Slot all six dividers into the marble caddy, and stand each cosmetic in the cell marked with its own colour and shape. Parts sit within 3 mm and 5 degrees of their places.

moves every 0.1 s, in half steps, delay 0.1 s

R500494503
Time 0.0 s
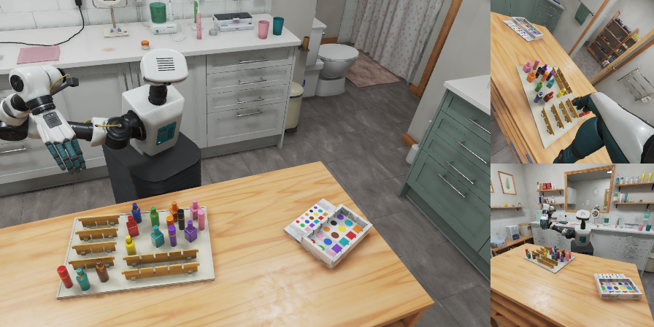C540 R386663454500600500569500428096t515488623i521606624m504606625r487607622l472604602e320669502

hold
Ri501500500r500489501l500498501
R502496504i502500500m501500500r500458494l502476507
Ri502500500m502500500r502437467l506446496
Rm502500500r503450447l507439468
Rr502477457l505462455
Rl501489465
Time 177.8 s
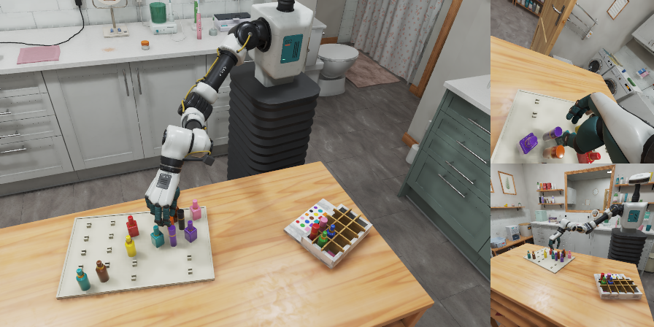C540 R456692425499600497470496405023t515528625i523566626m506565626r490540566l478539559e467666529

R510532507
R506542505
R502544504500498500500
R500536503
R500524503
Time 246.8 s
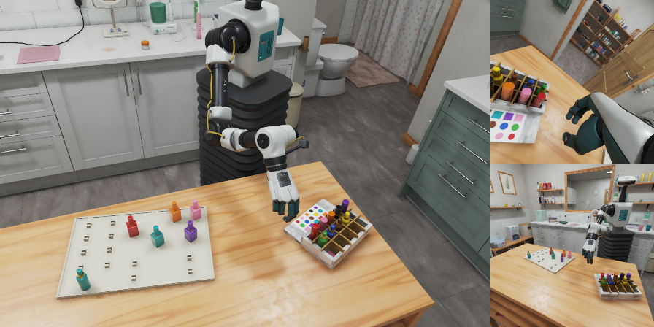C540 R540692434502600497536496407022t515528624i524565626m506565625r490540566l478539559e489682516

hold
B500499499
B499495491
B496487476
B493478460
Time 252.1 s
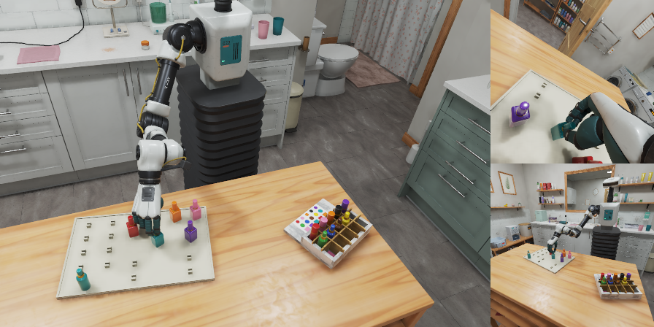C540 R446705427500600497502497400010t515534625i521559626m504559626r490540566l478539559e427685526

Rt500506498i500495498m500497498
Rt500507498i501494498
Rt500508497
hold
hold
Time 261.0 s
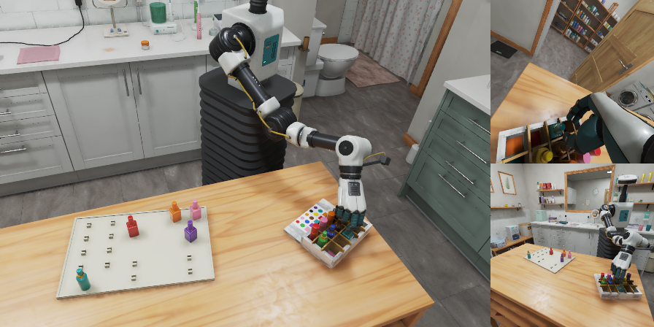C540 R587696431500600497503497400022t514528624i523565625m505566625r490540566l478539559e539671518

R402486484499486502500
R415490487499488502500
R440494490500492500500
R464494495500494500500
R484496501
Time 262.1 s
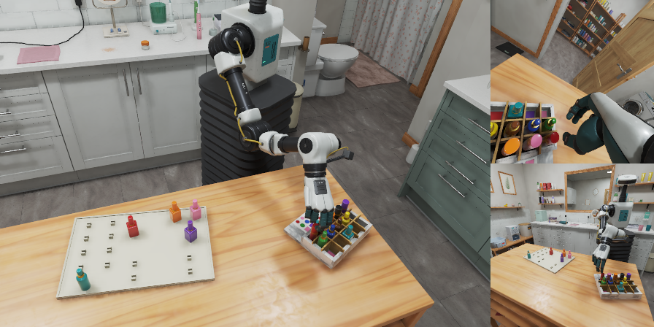C540 R563692426500600496515496401023t514528624i524566625m506566625r490540566l478539559e520680512

B489489479
B483483467
B478478457
B473474449
B470472443
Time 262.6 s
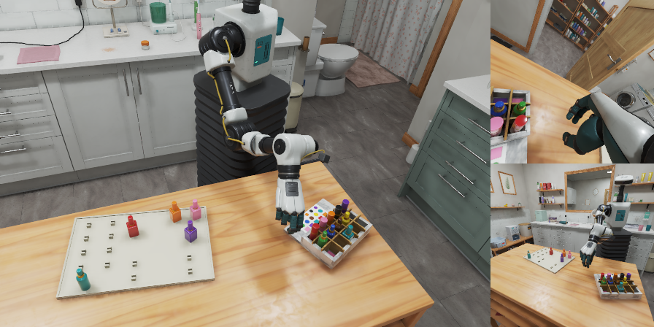C540 R538692423500600496506496400023t514528624i524566625m506566625r490540566l478539559e502680512

B467470438
B466469436
B467470438
B469471440
B472473445
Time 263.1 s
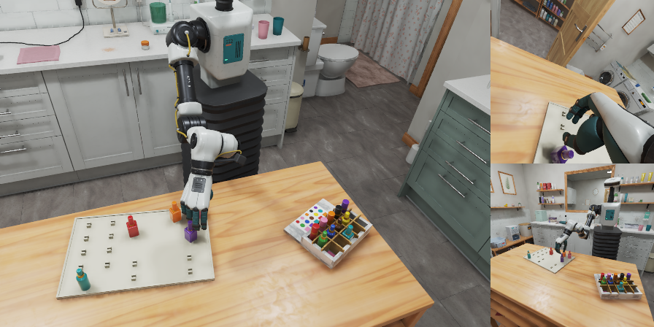C540 R468692425499600497481496402023t514528624i524566625m506566625r490540566l478539559e452680522

B475476451
B479480460
B485485471
B491491482
hold
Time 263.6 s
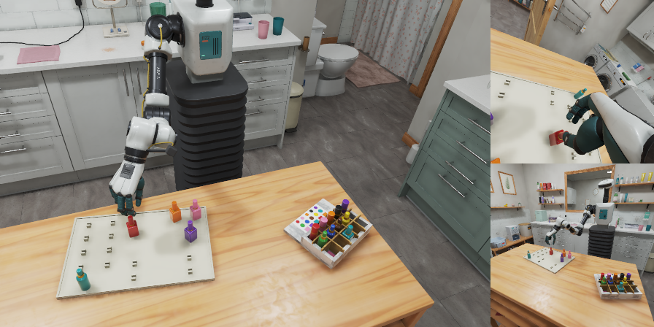C540 R428692435499600496467496406023t514528624i524566625m506566625r490540566l478539559e431680531

hold
hold
hold
hold
hold
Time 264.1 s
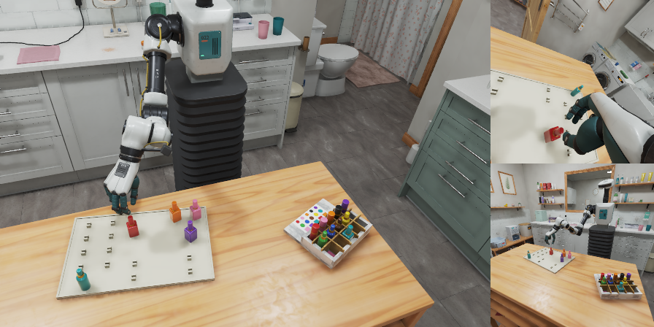C540 R426692435498600497466497406023t514528624i524566625m506566625r490540566l478539559e429680532

hold
hold
hold
hold
hold
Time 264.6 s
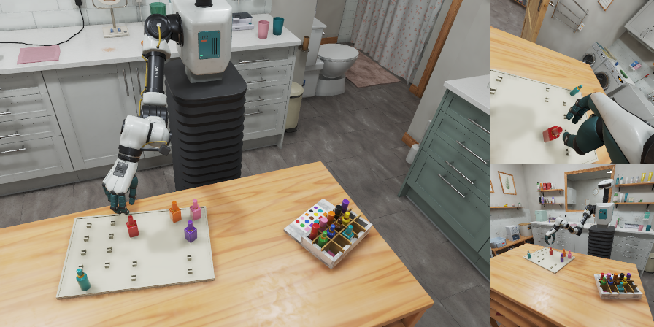C540 R425692435499600497466496406023t514528624i524566625m506566625r490540566l478539559e428680532

hold
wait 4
R502506501
R502518501
R500534503
R500544503
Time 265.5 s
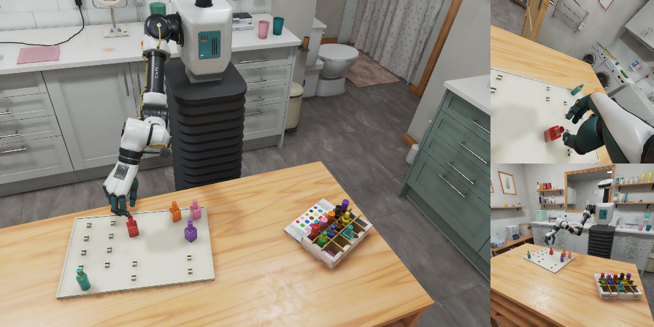C540 R425695435499600497466497406023t514528624i524566625m506566625r490540566l478539559e428680532

R503542502
R503534502500498500500
R502522501
R500514503
hold
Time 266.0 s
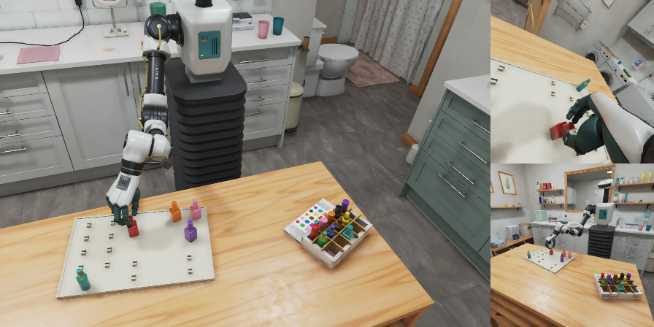C540 R425705435499600497467497406023t514528624i524566625m506566625r490540566l478539559e428683536

hold
hold
Rt501507500i498493500m498493500
hold
Rt501506500i498493500m499494500
Ri499497500
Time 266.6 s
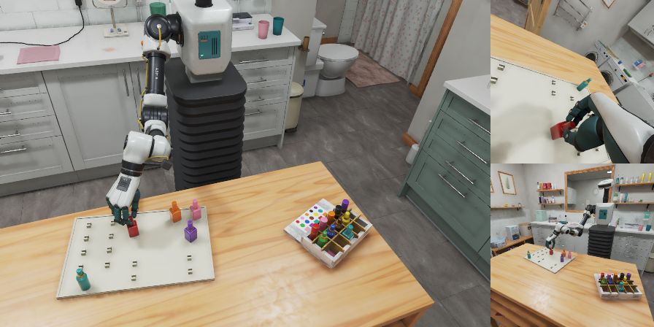C540 R425705435499600497467497406012t515533624i522560625m504560625r490540566l478539559e428683536

Rt500503500i499497500
Rt500505500i499496500
R500498503t500506499i499495499
Rt501507498i499494499
R500498503t501508497i500493497m500499499
Rt501508496i500494497m499498499
hold
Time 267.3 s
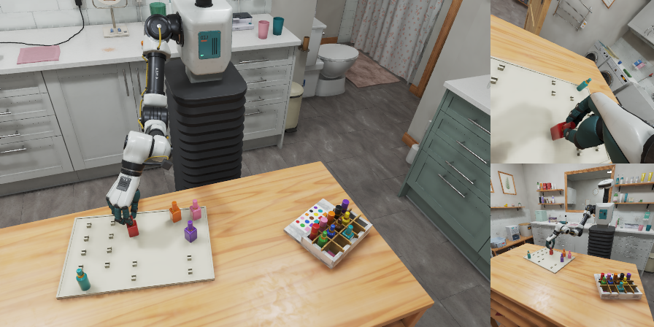C540 R425705435499600497467497406009t515535625i520559626m504559625r490540566l478539559e428683536

hold
hold
R502482504498502499500
R503466502498504499500
R507440500500508500500
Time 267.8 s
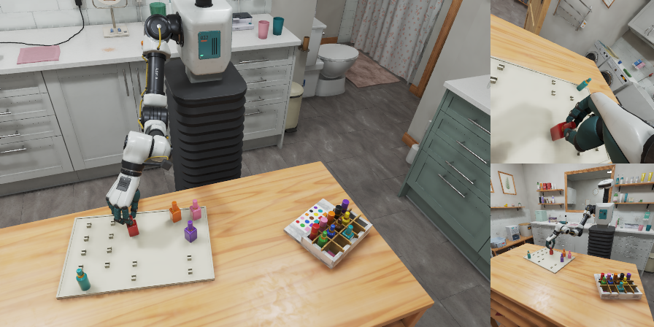C540 R425705435499600497467497406008t515535624i521559625m503558625r490540566l478539559e428684536

R513420500500514500500
R532406494499520502500
R553410492500522500500
R580428487500524500500
R590450483502524501500
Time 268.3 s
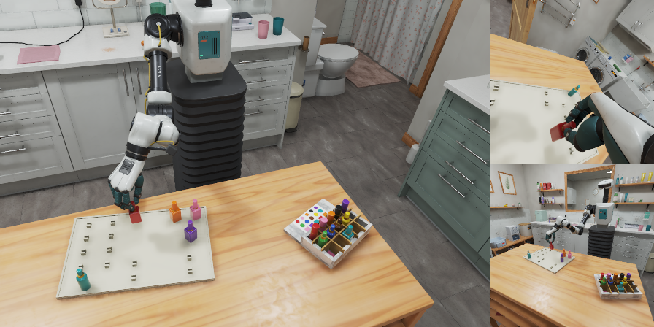C540 R431686434499600496454496411008t515535623i521559625m503558625r490540566l478539559e437675529

R592472481502520501500
R578486486499516502500
R557494490497512500500
R536496495
R518496499
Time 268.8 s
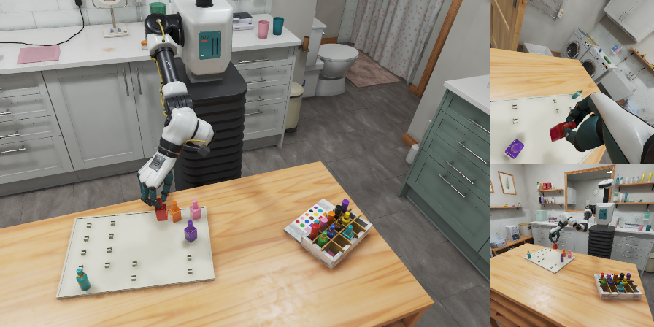C540 R452680429497600497440496420008t515535623i521559625m503558625r490540566l478539559e455662524

R508496503500502500500
hold
hold
R500496503
hold
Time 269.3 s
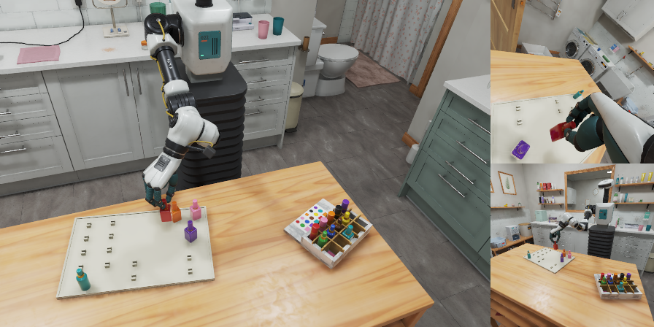C540 R454680429497600497439496421008t515535623i521559625m503558625r490540566l478539559e455661524

hold
R500498503
hold
R500496503
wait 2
R500496503 B501501503
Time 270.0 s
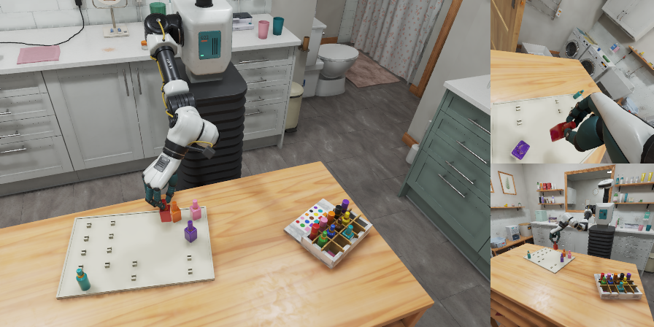C540 R453680429497600497439496421008t515535623i521559625m503558625r490540566l478539559e455661524

B505503512
B510506525
B514509539
B518512550
B522515560
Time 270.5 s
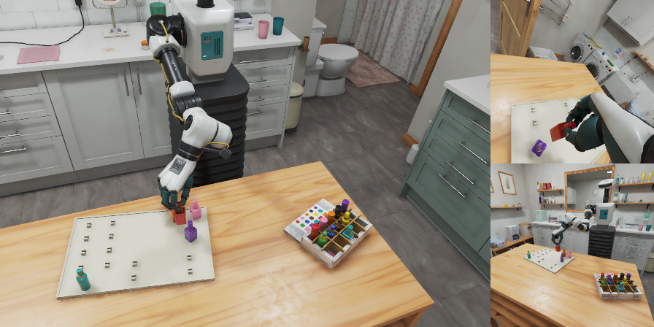C540 R468680426498600497444496417008t515535623i521559625m503558625r490540566l478539559e465661520

B525517567
B527518572
B528519576
B528519576
B527518574
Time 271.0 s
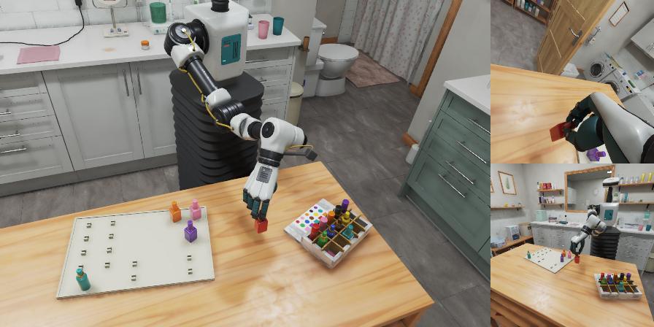C540 R528680422499600496467496406008t515535623i521559625m503558625r490540566l478539559e500661513

B525517569
B522515561
B518512551
B515510541
B510507527
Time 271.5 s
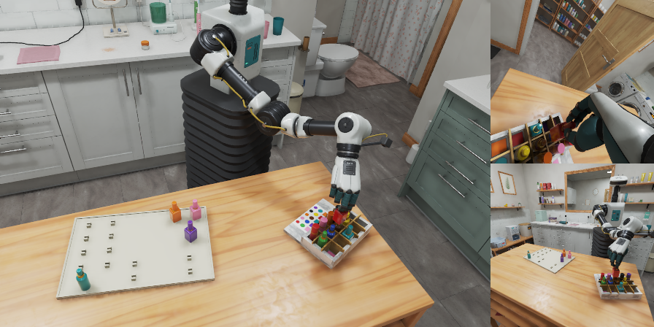C540 R585680434499600496491496401008t515535623i521559625m503558625r490540566l478539559e535662515

B505503514
hold
R495494504501500498500
hold
hold
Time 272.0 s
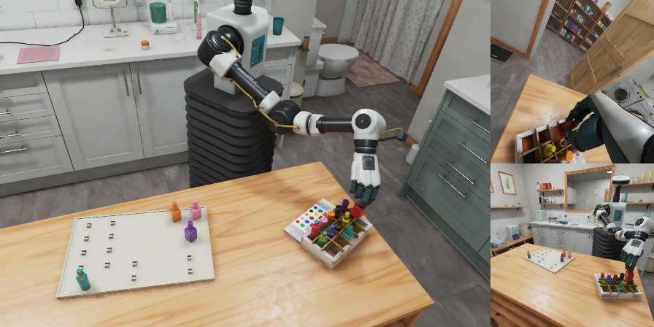C540 R596680438500600496496496400008t515535623i521559625m503558625r490540566l478539559e542662516

R505498504
hold
hold
hold
hold
